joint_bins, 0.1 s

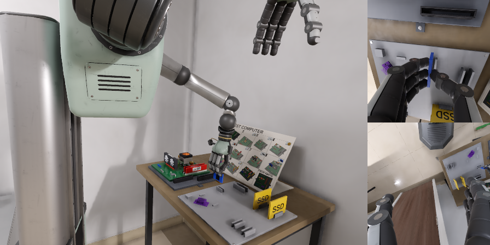R joints 157 32 -116 120 -74 54 83, 386 -144 574, 0 0 -100, 0 100 0, 126, tips 0 -75 145, 23 74 147, 0 74 147, -23 74 147. L joints 74 54 -102 92 -69 -4 -33, 461 336 91, -12 -5 -99, 93 34 -13, 0, tips 0 10 144, 23 -6 146, 0 -6 146, -23 -6 146. Torso joints 904. Base. Camera 91 -561 482, 21 96 -18, 98 -20 5

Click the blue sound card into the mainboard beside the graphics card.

128 128 128 128 128 128 128 255 128 128 128 128 128 128 128 128 128 128 128 128 129 140 128 137 127 127 124 0 128 128 128 128 128 128 128 128 128 128 128 128 128 128 128 128
